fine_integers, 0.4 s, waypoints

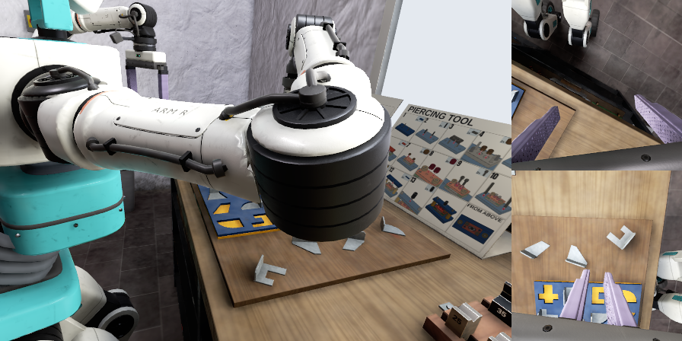R 350 -340 126, 0 0 -100, -89 45 0, 24. L 331 275 181, 0 1 -100, -31 95 0, 128. Base. Camera -11 -646 350, 62 69 -36, 76 -64 8
34968,-33953,12592,-16493,26729,51,2445,33073,27536,18125,-4976,30974,69,12800,0,0,0

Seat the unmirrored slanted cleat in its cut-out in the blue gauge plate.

43848,-38354,8475,-24733,19297,-61,2445,33082,27521,18125,-4977,30979,74,12800,0,2,-2
